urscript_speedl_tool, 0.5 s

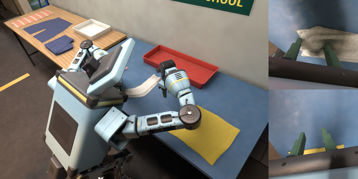R 116 830 791, 1 100 0, 70 -1 72, 40. L -231 929 936, 0 100 0, 99 0 -14, 57. Base. Camera 945, -8 70 71, 99 11 0

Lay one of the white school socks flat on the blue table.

speedl(in_tool([0.000, 0.000, 0.000, 0.00, 0.00, 0.00]), a=5) # right
rq_move(162) # right
speedl(in_tool([0.000, 0.000, 0.003, -0.01, -0.01, 0.00]), a=5) # left
rq_move(167) # left
set_base([0.000, 0.000, 0.000])
